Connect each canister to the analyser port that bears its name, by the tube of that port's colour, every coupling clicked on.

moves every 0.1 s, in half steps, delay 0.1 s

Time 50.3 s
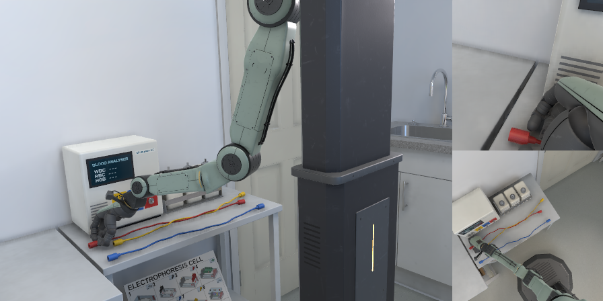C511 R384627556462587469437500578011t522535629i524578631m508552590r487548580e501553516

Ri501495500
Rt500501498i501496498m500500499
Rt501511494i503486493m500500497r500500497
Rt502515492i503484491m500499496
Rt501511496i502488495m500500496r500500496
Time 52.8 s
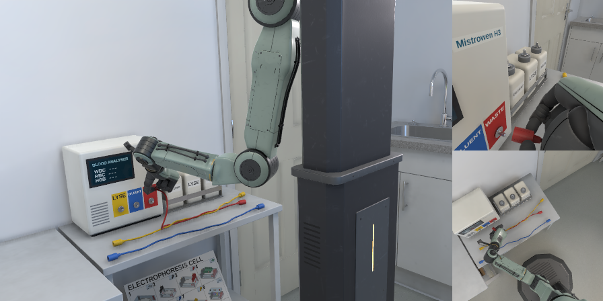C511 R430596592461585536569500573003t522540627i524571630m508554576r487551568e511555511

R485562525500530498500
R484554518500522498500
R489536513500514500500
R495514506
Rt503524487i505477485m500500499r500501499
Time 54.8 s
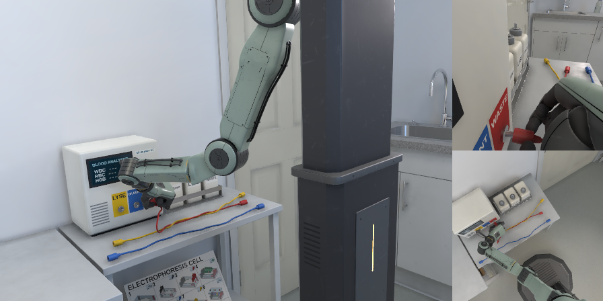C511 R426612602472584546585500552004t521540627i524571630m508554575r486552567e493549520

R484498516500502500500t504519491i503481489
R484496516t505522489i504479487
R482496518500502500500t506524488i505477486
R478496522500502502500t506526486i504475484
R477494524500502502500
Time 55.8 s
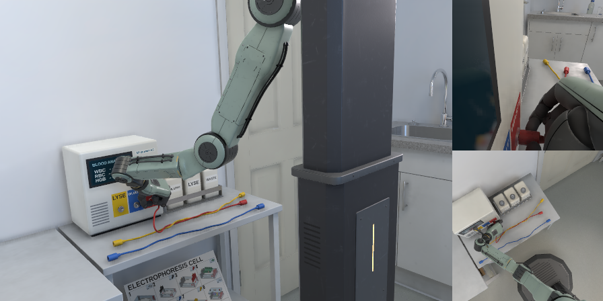C511 R423612606475585547588499548001t514542626i525571630m508554575r486552567e486546524

R486496515
R491498509500496502500
R495498506
R498498502498496500500t511524488m500500501
R500500500498496500500t509517492i503482489m500499504r500499503
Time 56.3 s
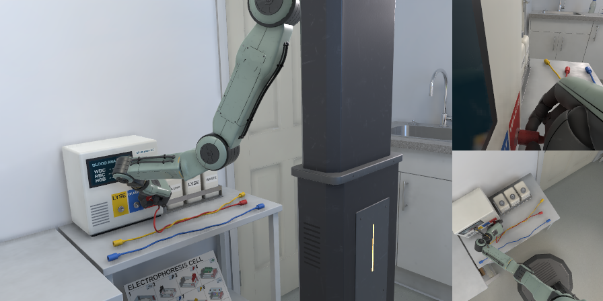C511 R423612606474584547587500549001t515542626i525570630m508554575r486552567e488547523

R502500498t507504499i500496497m500499507r500499506
R502500498500498500500t506494502i499507500m500499512r500496509
Rt506492503i498508500m500498509r500497509
Rt505493502i498508500m500500507r500499509
Rt502496501i499504501r500501507
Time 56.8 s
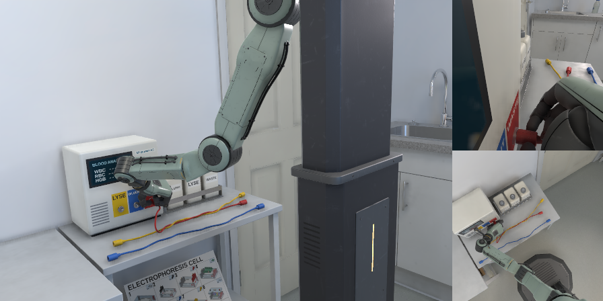C511 R423612605473584546586500550008t522537628i524576630m508552587r487548576e489547522

Rt500499500i500500501
Ri500499500
R500500500t499500500
R501484492500498500500
R504462480500494500500r500501500
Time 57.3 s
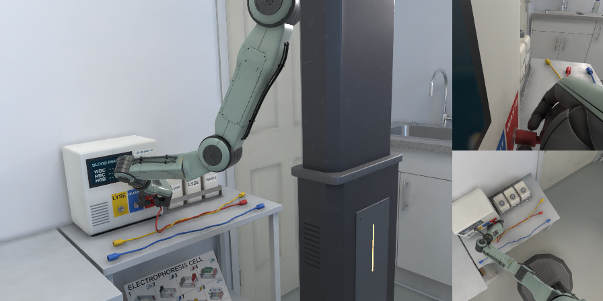C511 R424611605473585546586500550013t523534629i523579630m508553590r487548582e489547522

R502462462500478500500r500500498
R496478443500460498500r500500497
R492494427500448498500
R487506416500446498500
R487512416500446498500
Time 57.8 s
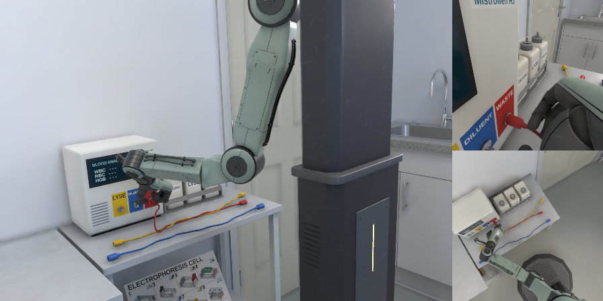C511 R422605590461585535566499575013t522534629i523579630m508553590r487549580e504554513

R486514420500446500500
R484514422500446500500
R484514422500446500500
R484514420498446498500
R485516418498444498500
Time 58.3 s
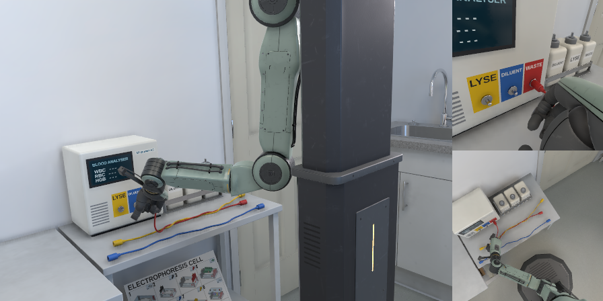C511 R418609566451586512521498598013t522534629i523579630m508553590r487549580e524557505

R483518418498444500500
R483520418498446500500
R482524424498446500500
R483530430498446498500
R486532442498450498500
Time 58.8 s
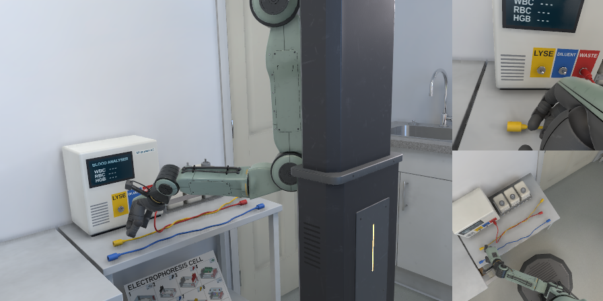C511 R413614543454588487470499595013t522534629i523579630m508553590r487549580e535557501

R487530454498456500500
R491522471498472502500
R497508490498488502500
R500502498
hold
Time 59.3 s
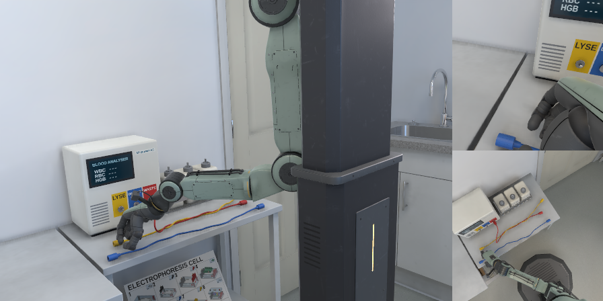C511 R411620534459588474445500584013t522534629i523579630m508553590r487549580e536557501

hold
R492510497
R483524490
R477532488500498500500
R477532488
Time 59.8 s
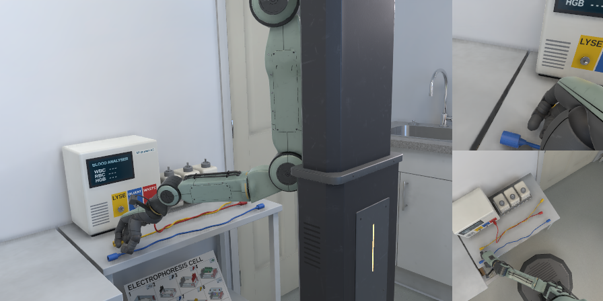C511 R409623533459587474445500584013t522534629i523579630m508553590r487549580e534557502

R481524490t500504500i501496500
R487518493t500505500i501495500
R492510497
Ri500495500
Ri500495500
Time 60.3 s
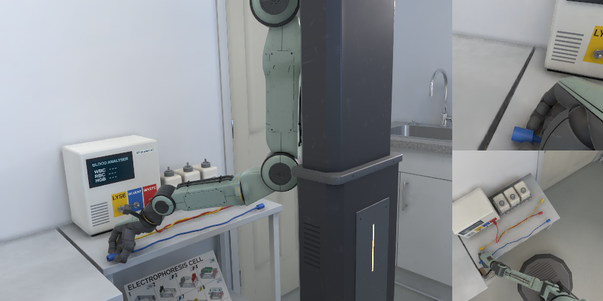C511 R405628531459587473445500583006t523538629i524575630m508553590r487549580e529557503

Rt500498499i500498499
R500502498t501511495i502488494m500500497r500500498
R502482498500510500500t502521489i504479488m500499496r500500496
R504454502500524500500t502523489i504479488
R507424507500534502500t503520489i504482489m500500496r500500496
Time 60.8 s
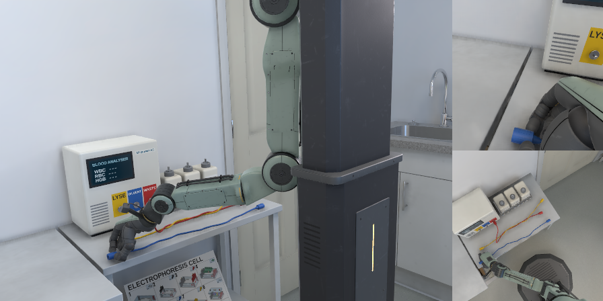C511 R405625531458587476449500586003t522539628i525570629m508552586r487549577e529557503

R509402511500536502500t504523488i503480488m500500496r500500497
R510398515500540500500t504525486i504477486m500500496r500500497
R512406521500546500500m500500496r500501497
R513424534502550502500i505477485m500500496r500501497
R515442548502552502500m500500496r500501497
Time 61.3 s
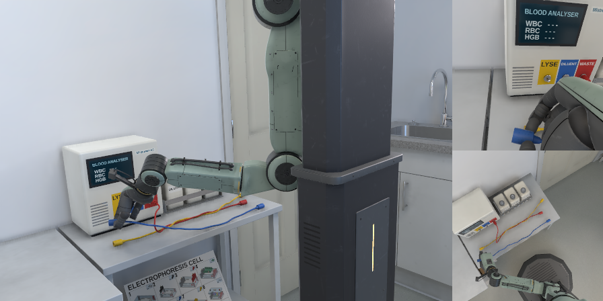C511 R408601536450587494486499599002t521540628i525570630m508552580r487549572e531557503

R519460564500552502500m500501497r500501497
R524478579500552500500
R525494591500552500500
R526506599502552500500m500501499r500501498
R527514603502550500500
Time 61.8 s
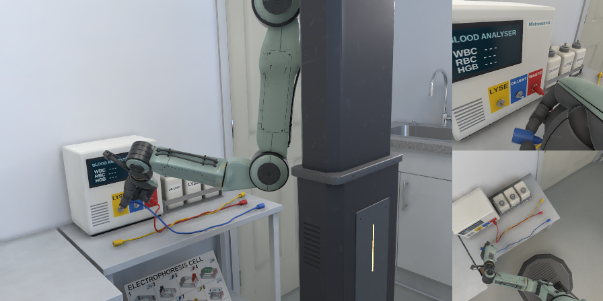C511 R414593558452586518535500594002t521540628i524570630m508553577r487551568e521557504

R527520605502546500500
R520526597502546502500
R511532584500550502500
R497540562500546500500
R486546541500540500500
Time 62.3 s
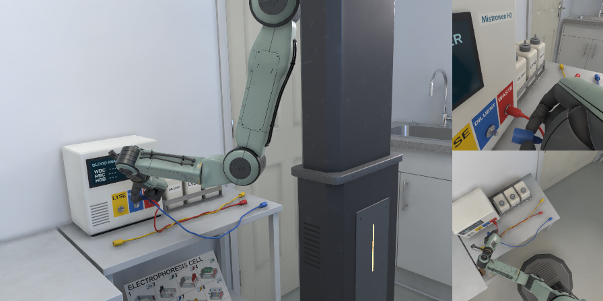C511 R419600584463585538572501569003t521540628i524570630m508554576r487551567e505554510

R483548526500530500500
R486542521500520500500
R491532513500512500500
R495514506
Rt505524486i505478486
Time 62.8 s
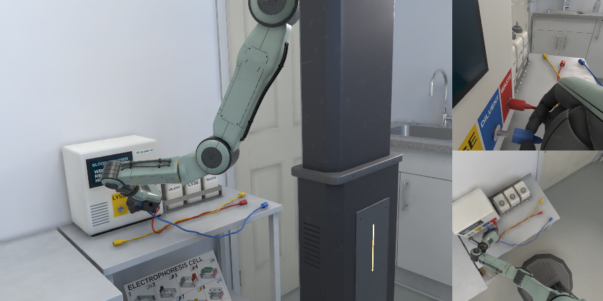C511 R416612590472584546585500552003t521540628i524570630m508554576r487551567e488548517

R500500500t504520489i504481489m500501498r500501499
Rt503516492i503485492m500501497r500501498
Rt502512494i502488494
Rt502511495i502489495m500499500r499500500
R500502500r500500501
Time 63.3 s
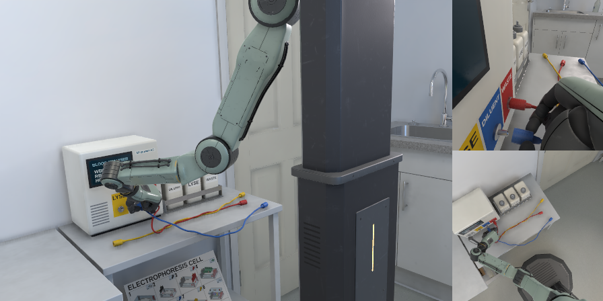C511 R416612590471584546585500553004t522539628i524570630m508555573r487552565e487547517

R502506504
R499506508502502500500
R495504510
R493500509t502514494i503487494m500500501r500500501
R493498509
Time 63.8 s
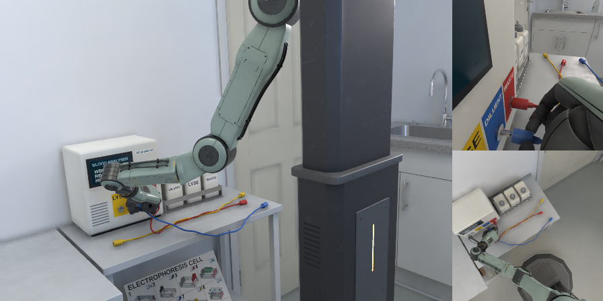C511 R415613592472584546586500552004t522539628i524570630m508554574r487552566e486547518

R493496509
R491494509t502514494i501486493m500500501
R489494511500502500500t502517492i501483491
R484496514t503520490i502481489
R482496516t505522488i503478487
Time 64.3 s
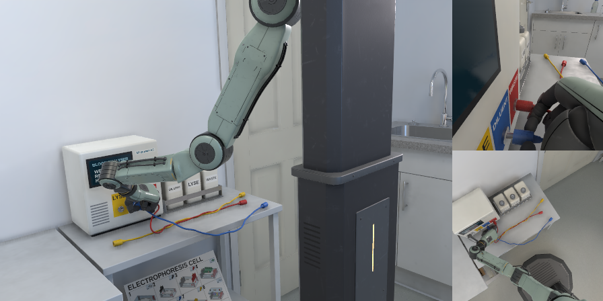C511 R414612594473584547586500551003t520540628i527570631m508554576r486552567e483545520

R482496516500502500500t506525486i502476485
R480496518t507527484i505474483
R480496522500502500500
R475496524500502502500t508527485
R473496525500502502500
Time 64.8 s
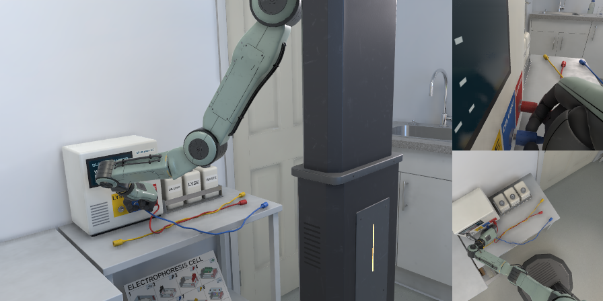C511 R412611596474584548587499549002t517541627i524570630m508554576r486552567e479543521

R477496524
hold
hold
R484498516
R489500511500496502500
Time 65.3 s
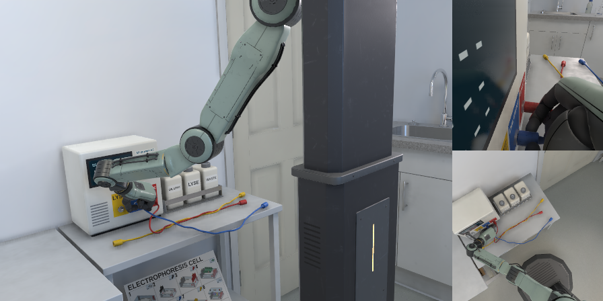C511 R411611596475584548588499547001t515542627i524570630m508554576r486552567e477541523

R493500505
R498502502500496500500t510525486r500499500
R500502498500496500500t509518491i504482489m500499503r500498503
R502502496498496500500t507504498i501496496m500499507r500498506
Rt506494502i499507500m500497510r500496509
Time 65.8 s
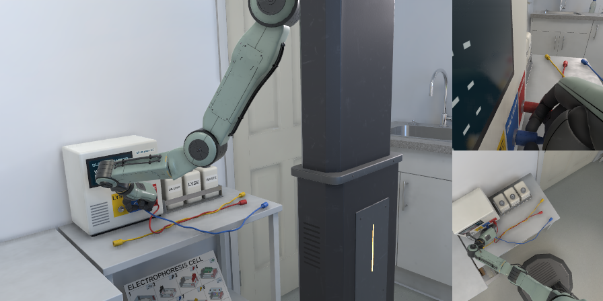C511 R412611596473584547587500550002t517541627i524570630m508553577r487551569e480543521

Rt505493502i499509500m500499509r500497509
Rt504493502i499509501m500498505r500499509
Rt501497500i499504500m500501504r500501507
Ri500500501r500502505
Ri500499500
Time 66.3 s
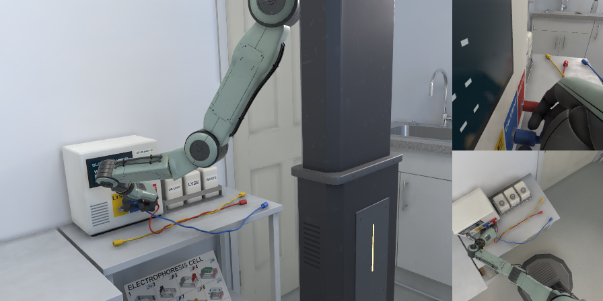C511 R412611595473584546586500550013t523534629i523580630m508551589r487548581e480543521

Ri500499500
R502492496t500501500
R503472488500496500500r499500500
R506464479500488500500r500500499
R505474474500470500500r500499497
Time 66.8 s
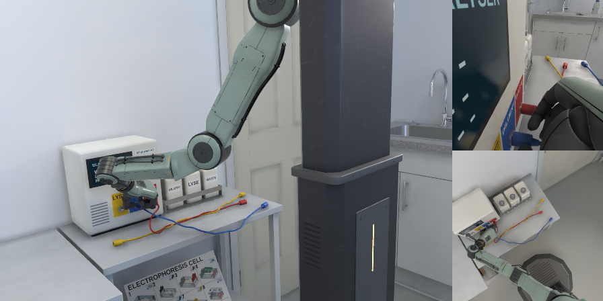C511 R412608594472584546585500553012t523534629i523579631m508552590r486549583e482545520

R503490472500454498500
R502500466500450498500
R500504460502450498500
R497510455502450500500
R495514451500450500500
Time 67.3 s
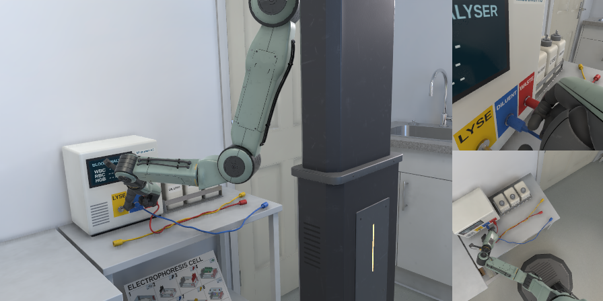C511 R412606583457585530556498583012t523534629i523579631m508552590r486548580e502553512

R495516451498450498500
R495518453500448498500
R495520455500448500500
R496522459498450500500
R496522463498450498500
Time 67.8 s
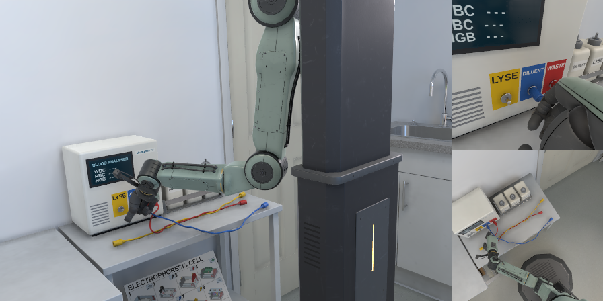C511 R410611569450586507510498599012t523534629i523579631m508552590r486548580e519557506

R495522469498452498500
R496520477498454500500
R496520483498458500500
R497522486498460498500
R497522488498462498500
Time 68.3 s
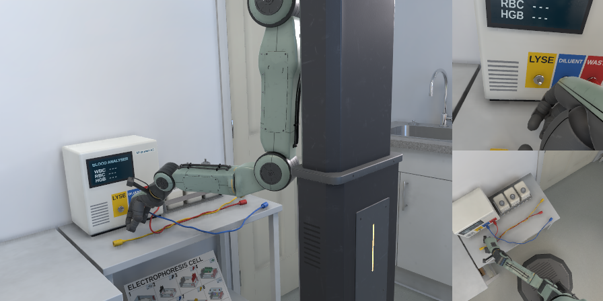C511 R409617561454587484467500594012t523534629i523579631m508552590r486548580e526557504

R497518490500468500500
hold
R500502500500496500500
R500500500
hold
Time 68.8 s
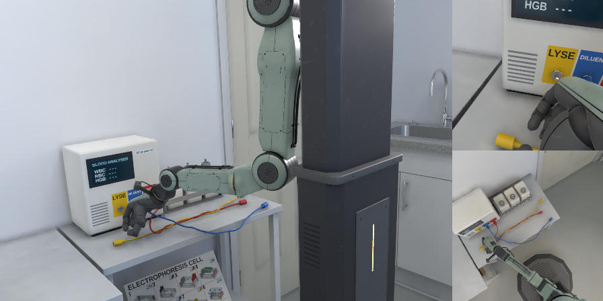C511 R409620559458588476450500587012t523534629i523579631m508552590r486548580e525557505

R496506498
R486518495
R479528490500498500500
R477530490
R479528490t499502500i500497500
